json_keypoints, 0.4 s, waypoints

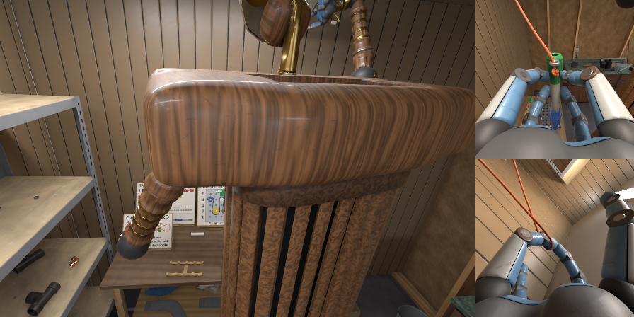R 649 -387 1355, 33 89 -31, 10 29 95, 0, tips 0 -7 163, 115 0 177, 0 7 163, -115 0 177. L 495 -16 688, -29 -96 0, -67 20 71, 29, tips 0 24 178, 23 -1 178, 0 -24 179, -25 0 178. Base. Camera -453 298 1127, 86 -33 -39, -33 -94 5
{"right": {"points": [609.3, -494.2, 1392.0, 648.0, -390.1, 1345.6, 650.0, -384.3, 1364.6], "thumb": [0.0, -7.2, 162.9], "index": [115.3, 0.0, 176.9], "middle": [0.2, 7.2, 163.2], "ring": [-115.3, -0.2, 176.8]}, "left": {"points": [529.8, 98.8, 687.8, 478.4, -11.0, 704.8, 511.2, -20.9, 670.2], "thumb": [0.0, 24.4, 178.0], "index": [23.4, -1.2, 178.4], "middle": [0.3, -23.9, 178.7], "ring": [-25.4, -0.1, 177.8]}, "base": [0.0, 0.0, 0.000]}

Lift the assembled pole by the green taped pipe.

{"right": {"points": [610.6, -494.8, 1391.9, 647.9, -390.1, 1345.4, 650.0, -384.2, 1364.7], "thumb": [0.0, -2.4, 158.9], "index": [116.0, 0.0, 176.8], "middle": [0.2, -1.6, 156.8], "ring": [-116.2, -0.2, 176.7]}, "left": {"points": [528.7, 101.3, 687.7, 482.3, -10.0, 699.4, 504.9, -16.9, 675.7], "thumb": [0.5, 15.4, 173.8], "index": [11.9, 7.0, 172.6], "middle": [-6.1, -12.2, 173.0], "ring": [-14.4, -6.6, 172.6]}, "base": [0.1, 0.6, 0.000]}
